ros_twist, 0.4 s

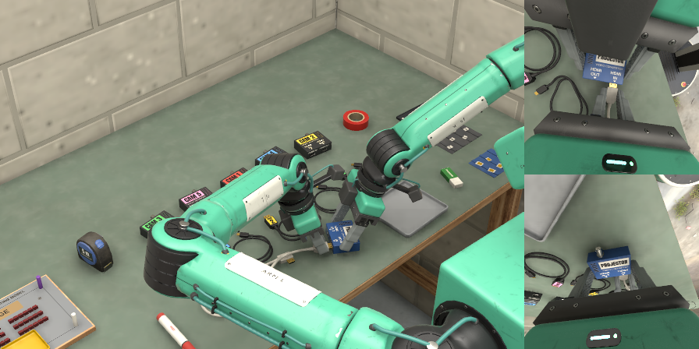R 568 -59 28, 21 35 -91, -88 48 -1, 69. L 574 -6 23, -17 -33 -93, -89 46 0, 19. Camera -372 839 1209, 63 -47 -62, -61 -79 -2

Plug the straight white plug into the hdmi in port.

right_twist: {linear: {x: 0.000, y: 0.000, z: 0.000}, angular: {x: 0.00, y: 0.00, z: 0.00}}
right_gripper: {position: 0.059}
left_twist: {linear: {x: -0.004, y: -0.006, z: 0.000}, angular: {x: 0.00, y: 0.00, z: 0.00}}
left_gripper: {position: 0.000}
